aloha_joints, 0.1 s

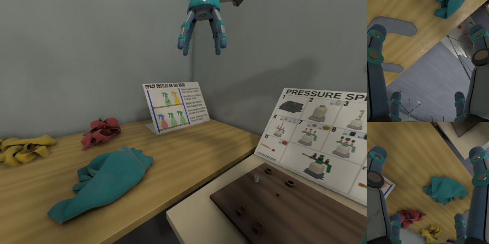R joints 109 80 -85 97 -65 98 130, 454 -353 385, -1 1 -100, 0 100 1, 126, tips 0 -73 123, 72 0 123, 0 72 123, -72 0 123. L joints 126 38 -97 60 -52 98 -44, 523 109 449, -1 1 -100, 0 -100 -1, 126, tips 0 73 123, 73 0 123, 0 -73 123, -73 0 123. Torso joints 431. Base. Head -38 20. Camera 161 -62 313, 74 -57 -35, -61 -79 0
[2.191, 0.657, -1.697, 1.047, -0.900, 1.710, -0.776, 1.00, 0.000, 0.073, 0.123, 0.073, 0.000, 0.123, 0.000, -0.073, 0.123, -0.073, 0.000, 0.123, 1.900, 1.394, -1.486, 1.688, -1.141, 1.716, 2.270, 1.00, 0.000, -0.073, 0.123, 0.072, 0.000, 0.123, 0.000, 0.072, 0.123, -0.072, 0.000, 0.123, 0.431, 0.000, 0.000, 0.000, -0.658, 0.341]

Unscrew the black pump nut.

[2.182, 0.635, -1.699, 1.007, -0.904, 1.718, -0.794, 1.00, 0.000, 0.073, 0.123, 0.073, 0.000, 0.123, 0.000, -0.073, 0.123, -0.073, 0.000, 0.123, 1.891, 1.382, -1.490, 1.658, -1.146, 1.714, 2.248, 1.00, 0.000, -0.073, 0.123, 0.072, 0.000, 0.123, 0.000, 0.072, 0.123, -0.072, 0.000, 0.123, 0.431, -0.044, 0.000, 0.002, -0.658, 0.341]
